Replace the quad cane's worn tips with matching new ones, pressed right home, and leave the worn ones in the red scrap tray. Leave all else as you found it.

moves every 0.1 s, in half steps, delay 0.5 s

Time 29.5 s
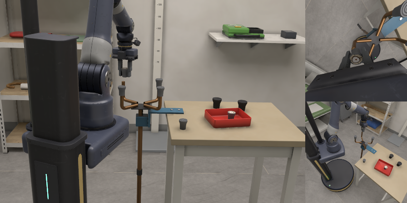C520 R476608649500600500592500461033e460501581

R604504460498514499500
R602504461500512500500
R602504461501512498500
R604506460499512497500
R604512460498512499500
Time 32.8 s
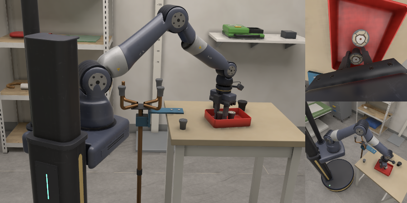C520 R582647610499600500563500422033e521536581

hold
hold
R498498499
R498488499
R498474499500500500516
R498454499
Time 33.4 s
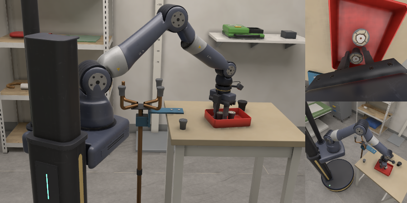C520 R582646610500600500563500422043e521536581

R495436497
R478432489
R457440479
R434460466
R415480456
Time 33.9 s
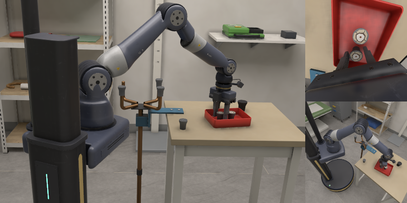C520 R582641610500600500563500422054e519533581

R405496454
R405504454
R408508455
R412508457
R424508463
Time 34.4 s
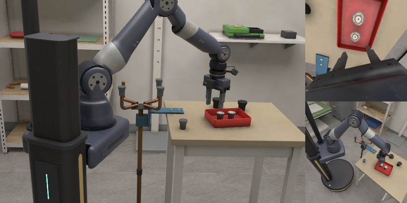C520 R571629604500600500563500422059e510521576

R440506468
R460504478
R477502489
R487500494
hold
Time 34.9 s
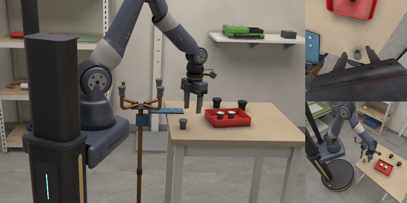C520 R545631591501600500563500422059e494508569

hold
hold
hold
R500500500
R502502501
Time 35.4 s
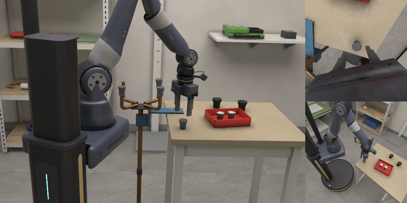C520 R539631588500600500563500422059e491506567

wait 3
R500510500
R501522498
R503540499
R503554499
R500554500
